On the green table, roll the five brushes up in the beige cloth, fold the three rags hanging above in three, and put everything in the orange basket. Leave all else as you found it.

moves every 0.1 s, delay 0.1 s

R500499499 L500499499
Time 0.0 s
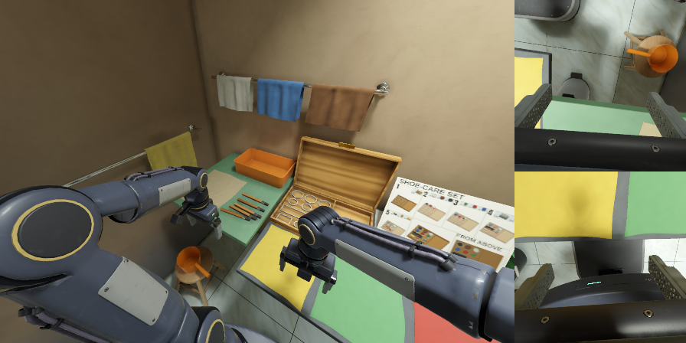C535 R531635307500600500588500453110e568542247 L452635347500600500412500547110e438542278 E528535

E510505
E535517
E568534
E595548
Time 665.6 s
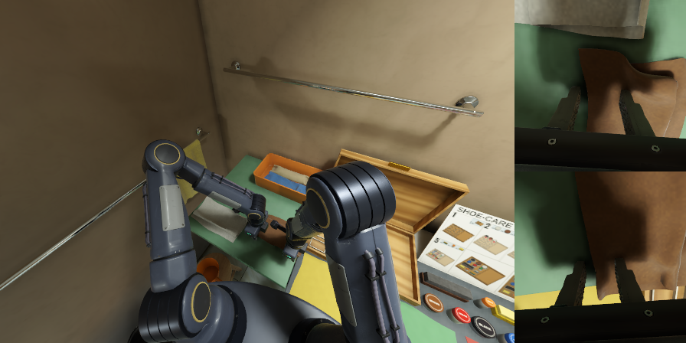C545 R533686317503600506550493586033e531554288 L499686336503600506550494586044e436579336 E515545

hold
R501502500501500500497 L501504500501500500497
R501502500501500500494 L502504501501500499492
R501502501 L502504501501500499500
R502502501500500500497 L502504502501500499487
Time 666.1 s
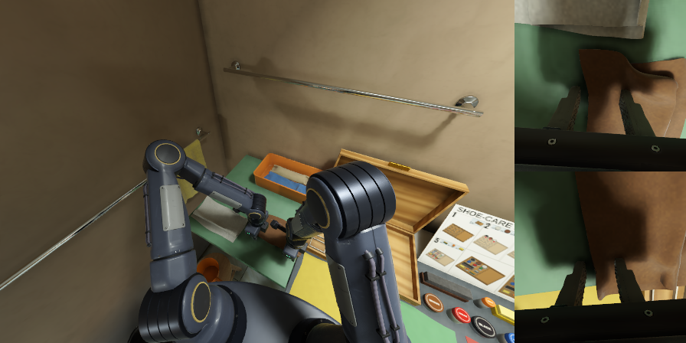C545 R533686317503600506550493586027e531554288 L499686337503600505550494586045e436579337 E515545

L503504503
R501502500500500500496 L502504503501500500494
R501502501 L503504503
R501502500500500500497 L502504502500500500497
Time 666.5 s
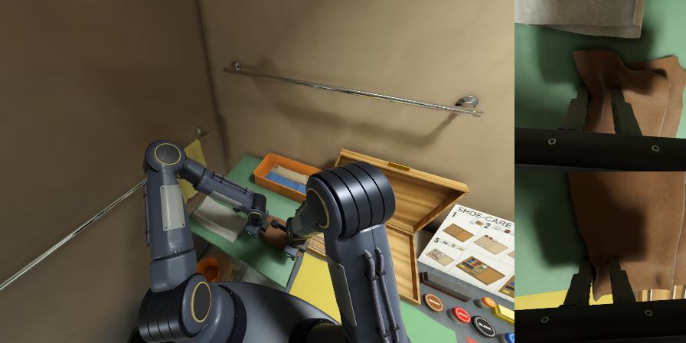C545 R534686318504600506550493586020e531554288 L500686337503600506550493586025e436580337 E515545

L502504502
R501503500499500500497 L502504502500500499494
L502504502
R502503500500500501496 L501504501500500500494
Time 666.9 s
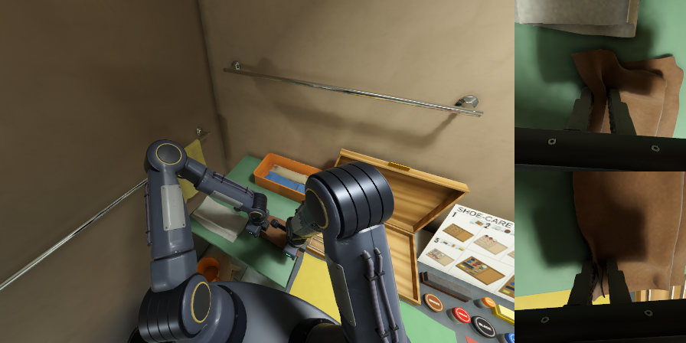C545 R534686318504600506550492586015e530554288 L500686338503600507550493586018e437580337 E515545

L501504502
R502503500500500500496 L501504502499500500495e499507503
L501504502e499507503
R502503500500500500496 L501504501500500500494e500505503
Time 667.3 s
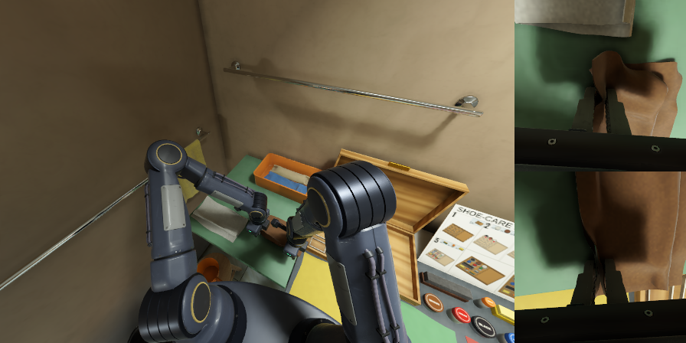C545 R534686318504600507550493586010e531554288 L501686339503600507550493586012e437580337 E515545

L501504501500500500494
R502504500 L500504501500500501504
L500504501500500501495
hold
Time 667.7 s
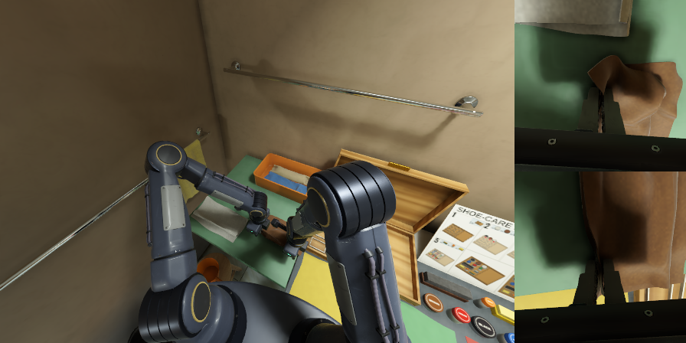C545 R534686319504600507550492586007e531554288 L501686340504600507550493586003e437581338 E515545

hold
R502503500499500500500
hold
hold
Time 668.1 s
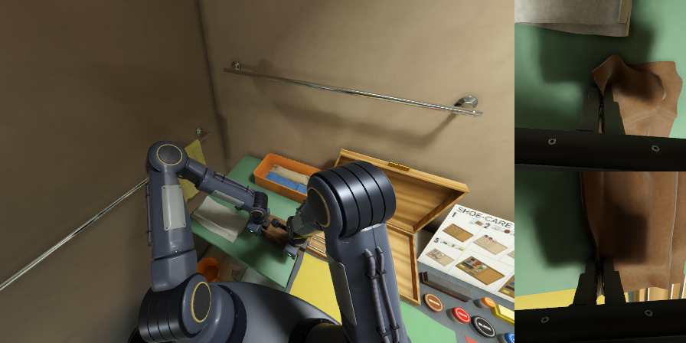C545 R534686319503600506550493586007e532554289 L501686340503600507550493586003e437581338 E515545

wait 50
R501502499 L500502500
R501501500 L500501500
R502499500 L501499500
R502498500 L500497500
R501497499500500500490 L500496500
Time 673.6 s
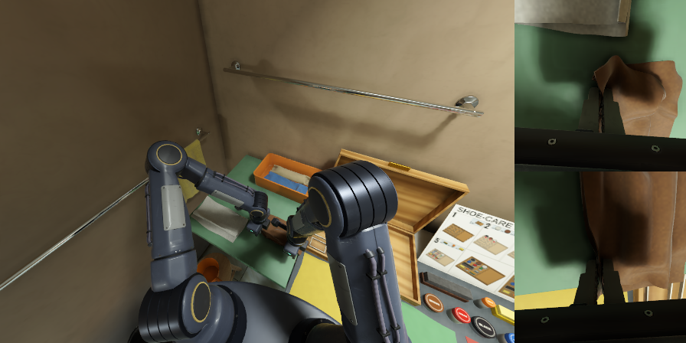C545 R534685319503600506550493586006e532554288 L501686340503600506550493586003e437581337 E515545

R501496499e496498496 L500495499
R501495499e496498495 L500494499
R501494499e499497496 L500493500
R501494500e501497496 L501493500
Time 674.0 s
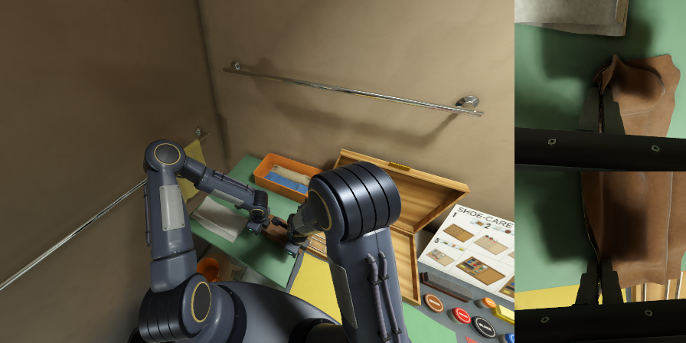C545 R534684319503600506550493586004e531552286 L501684339503600507550493586003e436579336 E515545

R501494500e501497496 L501493500
R502493500e501497495 L501493500
R502492500e502496495 L501493501
R502492501e502496496 L501492501
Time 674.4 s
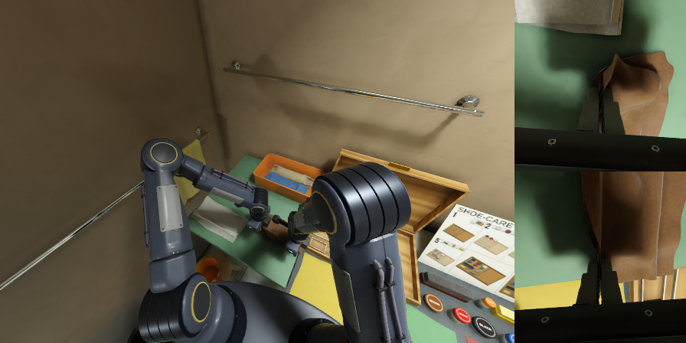C545 R535681319503600506550493586003e531551283 L501681340503600507550493586003e435577335 E515545

R502492502 L501491501
R502492501 L501492501
R502491501 L502492501
R502491501 L502490501
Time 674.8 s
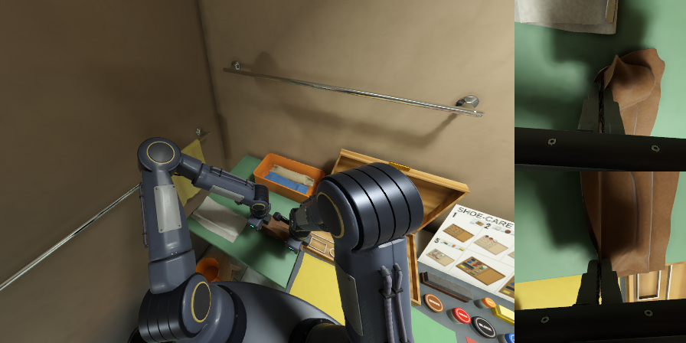C545 R535678320503600506550493586003e532549281 L502678341503600506550493586003e435576334 E515545

R502491502 L502490501
R502490502 L502490502
R502490502 L501490502
L501493500
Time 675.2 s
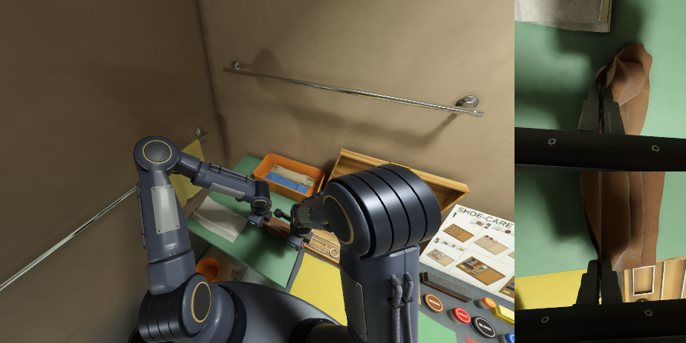C545 R536674321503600506550493586003e534547279 L502674342503600507550493586003e435574333 E515545

R501497500
hold
hold
R501497500 L501496501
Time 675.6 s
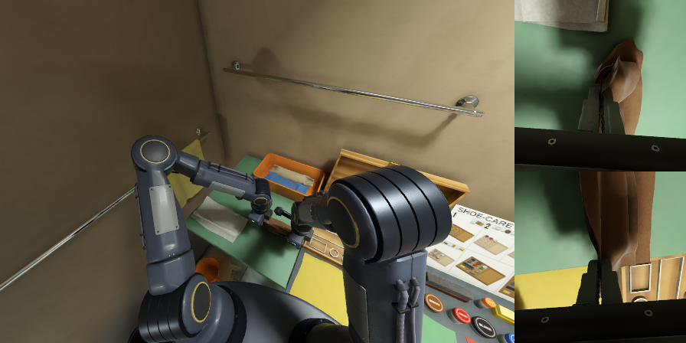C545 R536672322503600506550493586003e534546278 L502672342503600507550493586003e434573332 E515545

R502493501 L501493502
R502491502 L501491502
R502491502 L502491502500500500500
R502491503 L502490503
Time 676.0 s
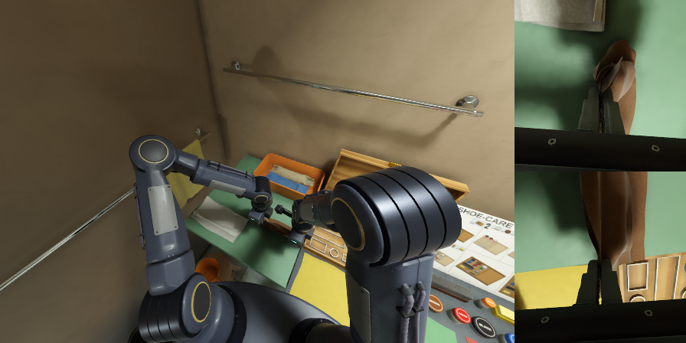C545 R537670323503600506550493586003e535545276 L503670343503600507550493586003e434572331 E515545

R502491503 L502490503
R502490503 L502490503
R502490503 L502490503
R502490504 L502490504
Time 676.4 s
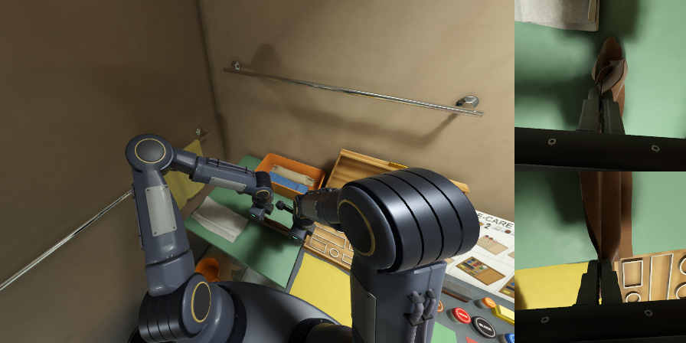C545 R537666324503600506550493586003e536544274 L504666345503600506550493586003e434571330 E515545

R502491504 L502490504e498501500
R502490504 L502490504
R502490504 L502490504
R503490504 L502490504
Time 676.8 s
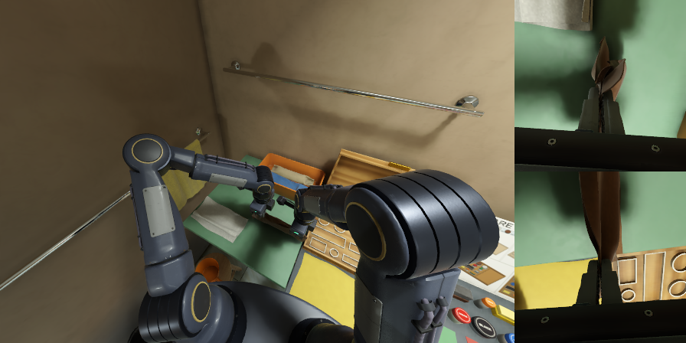C545 R538662326503600506550493586003e537543273 L504662347503600506550493586003e433570329 E515545

R503490504 L502490504
R502489504501500499500 L502489505
R502489505 L502489505
R501489505 L501489505501500499500
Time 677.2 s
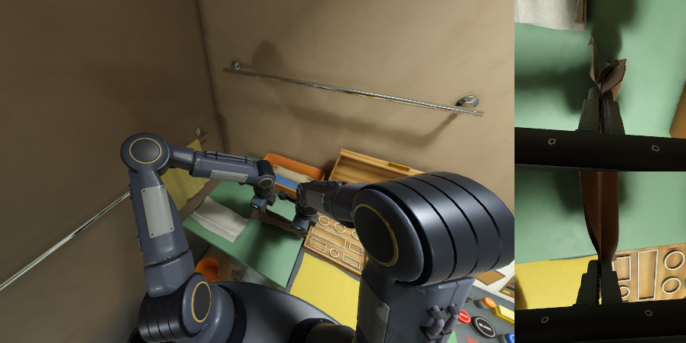C545 R539658329504600506550493586003e538542271 L505658349503600506550493586003e433569329 E515545

R501488506 L501488506
R501488507501500500500 L501487507
R501488507 L501488507
R501488507501500499500 L500488508501500500500
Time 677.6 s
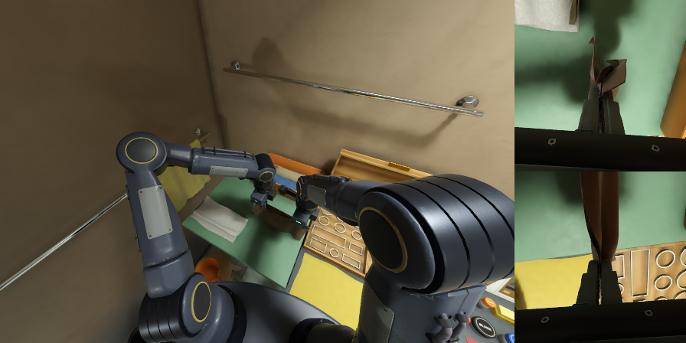C545 R539653332504600507550492586003e539542270 L506653352504600507550492586003e432568327 E515545

R500487508e496500498 L500487508
R500488508e496501499 L500487508
R500489508501500500500 L500488508501500500500
R500489509 L500489509
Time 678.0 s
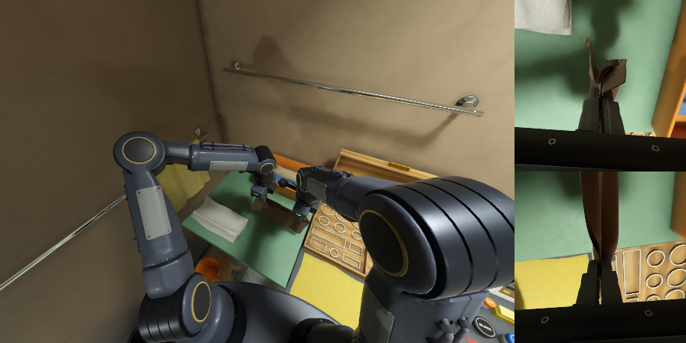C545 R539648335505600508550491586003e539541269 L506648356504600508550491586003e432567327 E515545

R500489509 L500489508501500500500
R500490509501500499500 L500489509
R501490508 L500490509501500499500
R501490509 L501491509
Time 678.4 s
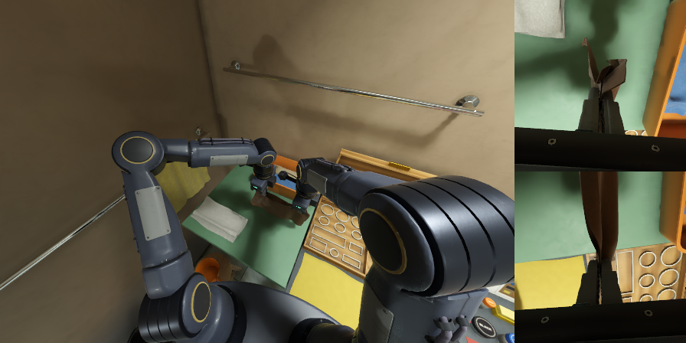C545 R539643339505600508550490586003e539541269 L505643360504600509550490586003e432566326 E515545

R501491509501500499500 L501491509501500499500
R501492509502500499500 L501491510502500500500
R501492509 L501491510
R502492510 L501492509501500499500
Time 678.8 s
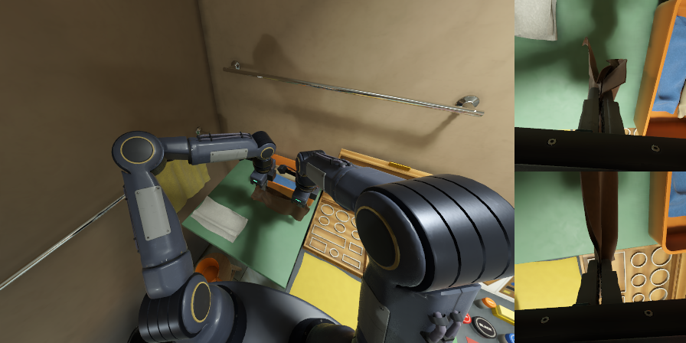C545 R539640344506599510550488586003e538542270 L506640364506599510550488586003e433566326 E515545

R501492511501500499500 L500493510501500499500e500505504
R501492510 L500493511
R501492510502500499500 L501492511502500500500
R502493511 L501492511
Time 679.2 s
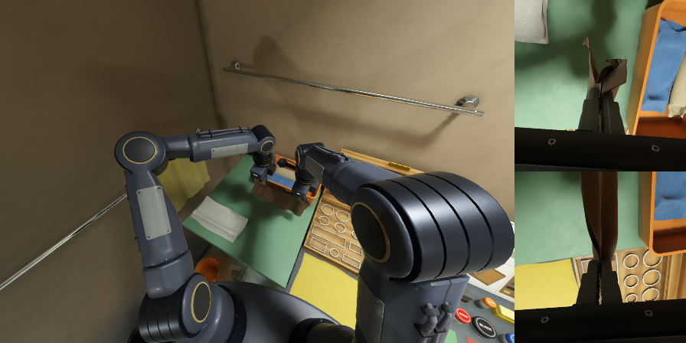C545 R539637348507599511549487586003e538543272 L506637369506599511550487586003e433567327 E515545

R502493511 L501492511502500499500
R502493512501500499500 L501493512
R502494512502500499500 L501493512
R501494511 L501493513501500500500
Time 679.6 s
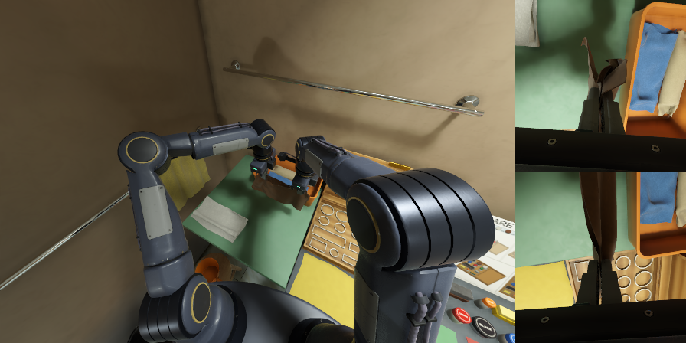C545 R540634354508599513549485586003e538544274 L506634374507599513550485585003e434568328 E515545

R501494511 L501494512502500499500
R502494512501500499500 L501494513
R502495512502500499500 L501495512
R502497507 L501496507501499500500
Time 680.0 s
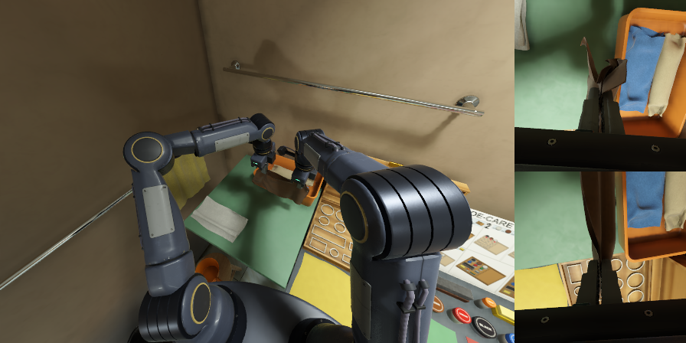C545 R540631359508599514549484585003e537546277 L506632380508599515550483585003e436569329 E515545

L500498502
hold
hold
hold
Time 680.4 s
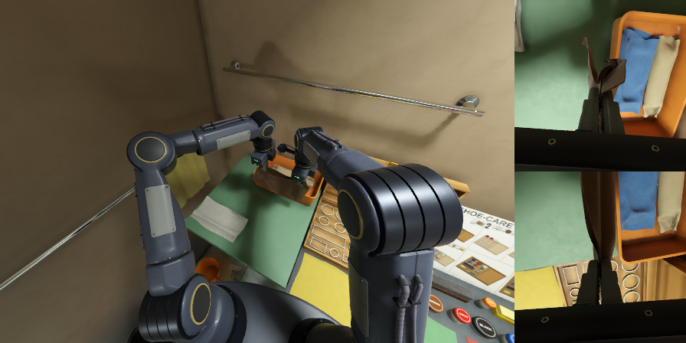C545 R540631362509598515549482585003e537546278 L507631382508598515549483585003e436569330 E515545

hold
hold
hold
hold
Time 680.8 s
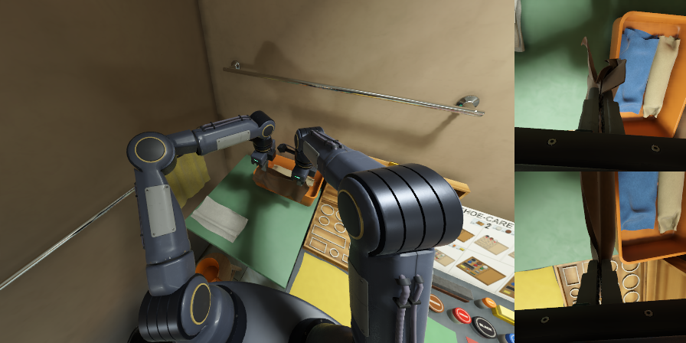C545 R541631362509598515549482585003e537546278 L507631382508598515549483585003e437569330 E515545

hold
hold
hold
hold
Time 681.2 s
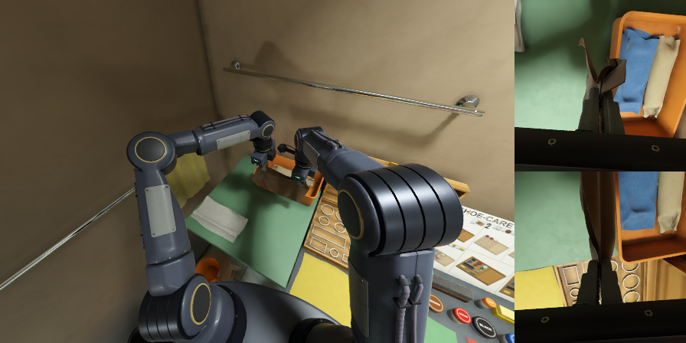C545 R541631361509598515549482585003e537546278 L507631382508598515549483585003e437569330 E515545

hold
hold
hold
hold
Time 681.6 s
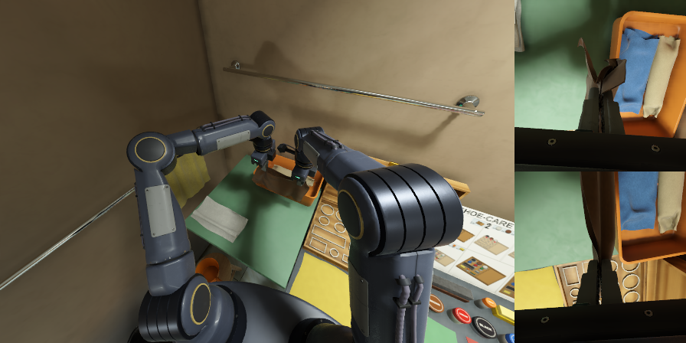C545 R541631361509598515549482585003e537546278 L507631382508598515549483585003e437569330 E515545

hold
hold
hold
hold
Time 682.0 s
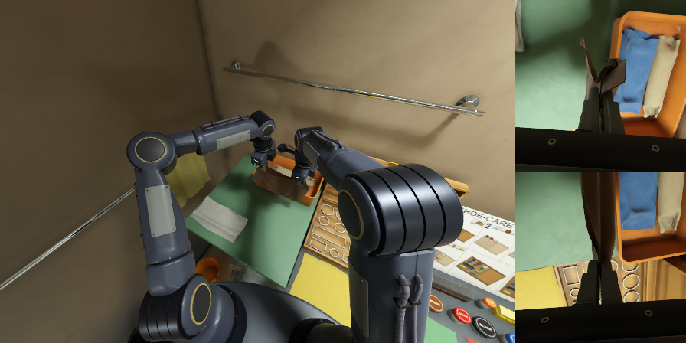C545 R541631361509598515549482585003e537546278 L507631382508598515549483585003e437569330 E515545

hold
hold
hold
R503497504501500499500e496503505 L502497504501500500500
R505495510e496505508 L505495510502500499500
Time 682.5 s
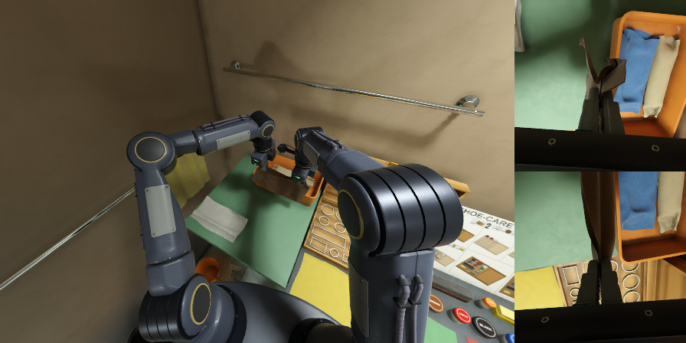C545 R541631362509598515549482585003e537546278 L507631382508598515549482585003e437569330 E515545

R507495513502500498500 L507495513502500499500
R507497513 L507496513503500499500
R507496512503500499500 L506496513503500499500
R507496512503500499500 L506496513503500498500
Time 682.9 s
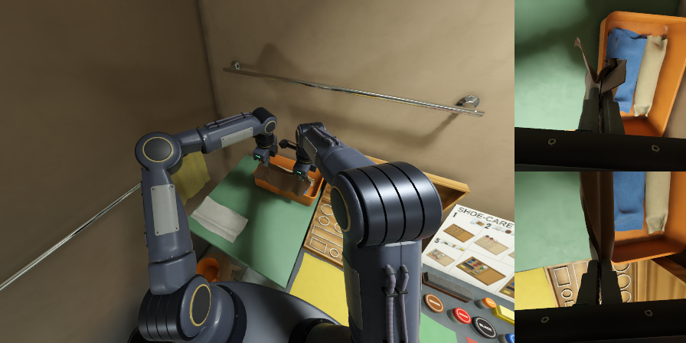C545 R543629367510598518549480585003e536548281 L509629388510598518549479585003e439570331 E515545

R507497512502500498500 L507496513
R507498513502500498500 L507497513502500499500
R508498514503500499500 L507498513503500499500e508509508
R508498513503500499500 L507498513503500499500
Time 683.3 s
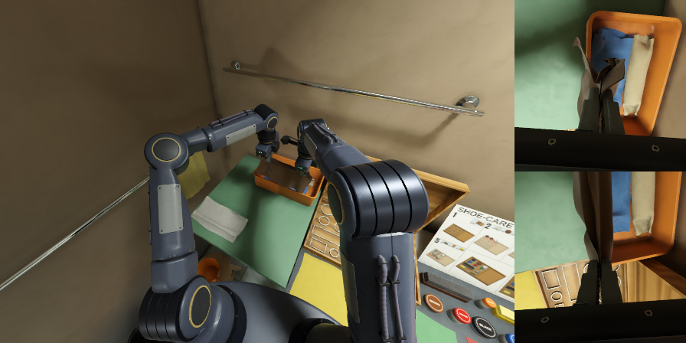C545 R546628373512597521548476584003e537550285 L512629394512597521548476584003e443572333 E515545

R507499513503500498500 L507498514503500498500
R508500514503500498500 L508499514504500498500
R509499515504500498500 L508500515504500498500
R509500514504500498500 L509500515504500498500
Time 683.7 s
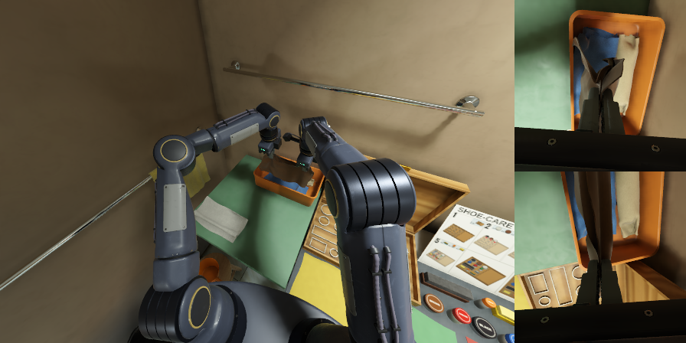C545 R549628380514596525548471583003e537553288 L515628400514596525548471583003e446575336 E515545

R510501514504500497500 L509500515504500498500
R510501515504500497500 L509500515504500498500
R510501515504500498500 L509501515504500498500
R510501515503500498500 L510501515504500498500
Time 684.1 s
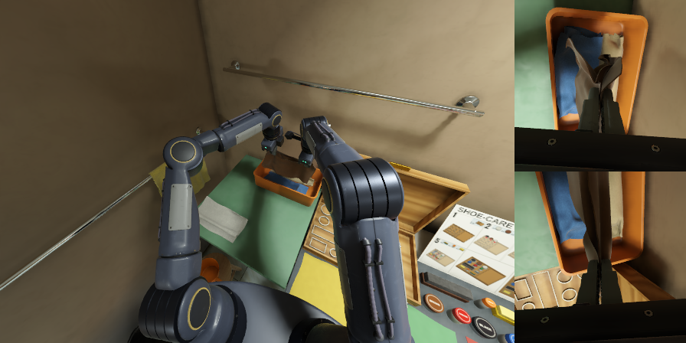C545 R553629387517594530547465581003e538555292 L519629407517594530547466581003e450578338 E515545

R510502514503500498500 L510502514504500498500
R509502513504500498500 L509502514504500498500
R509502513504500498500 L508502513504500498500
R508502512504500498500 L507502512504500498500
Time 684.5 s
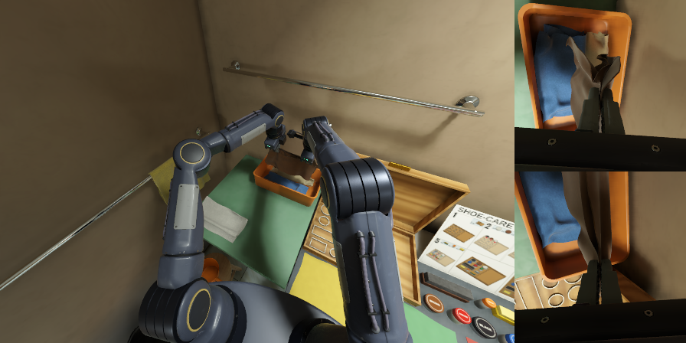C545 R556630393520592534546460580003e539559296 L523630414519592534546461579003e454581339 E515545

R508504512504500498500e498510509 L508503512504500498500
R508504511504500498500 L508504512504500498500
R508505511503500498500 L507505511503500498500
R508506512503500498500 L508506511503500498500
